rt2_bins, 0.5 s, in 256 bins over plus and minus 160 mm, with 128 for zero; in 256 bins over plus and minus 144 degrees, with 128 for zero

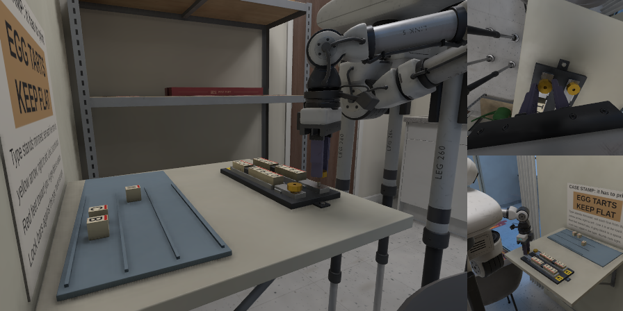R 514 121 57, 0 0 -100, 88 47 0, 27. Base. Camera 913 515 194, -45 -87 -20, -88 47 -2

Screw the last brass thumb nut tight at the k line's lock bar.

0 129 128 125 128 128 128 215 128 128 128
